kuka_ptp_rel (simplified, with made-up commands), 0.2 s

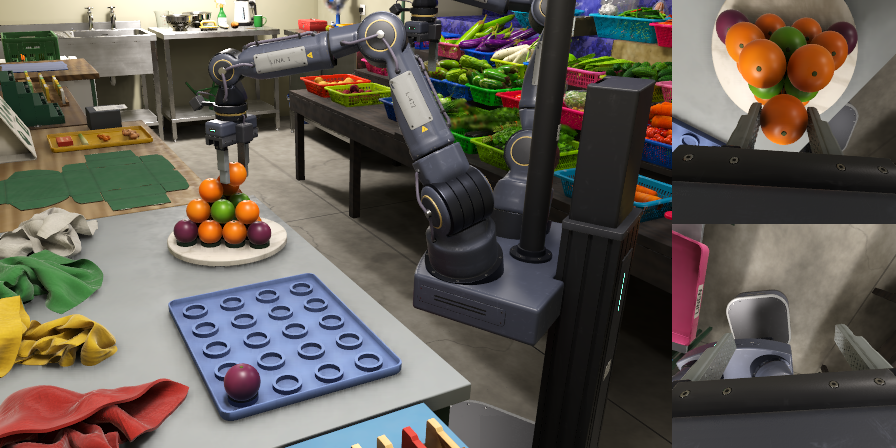R joints -2 6 19 77 -21 104 17, 385 -226 330, 0 0 -100, 0 -100 0, 110. L joints -30 38 -66 73 18 79 -27, 513 343 166, 0 0 -100, 4 -100 0, 48. Torso joints 462. Base. Camera -442 1309 586, 54 -76 -37, -81 -58 0

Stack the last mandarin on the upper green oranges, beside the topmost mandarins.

R: PTP_REL {A1 -0.01, A2 0.04, A3 0.01, A4 -0.07, A5 -0.01, A6 0.04, A7 0.00}
L: PTP_REL {A1 0.06, A2 -0.04, A3 0.12, A4 -0.06, A5 -0.08, A6 0.03, A7 0.07}
L: GRIP(44.3)
